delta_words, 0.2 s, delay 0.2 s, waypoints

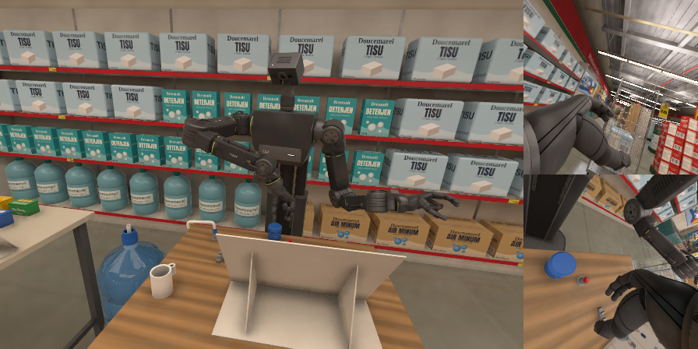R 91 414 802, -8 93 -35, 90 22 38, 41, tips 12 12 105, 20 66 105, 5 66 106, -8 34 55, -18 33 50. L 593 303 682, 61 17 -77, -74 47 -48, 60, tips 13 -3 105, 20 -76 105, 6 -76 106, -8 -34 55, -17 -32 50. Base. Camera 574, 1 30 95, 100 -5 0

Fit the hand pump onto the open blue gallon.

R right 40 down 59 away 43 tipaway 2 ccw 18 tipright 13 open 1t500500500l500500499 L right 0 tipaway 0 open 1t500500500i500500500m500501500r500500500l500499500 B500501500
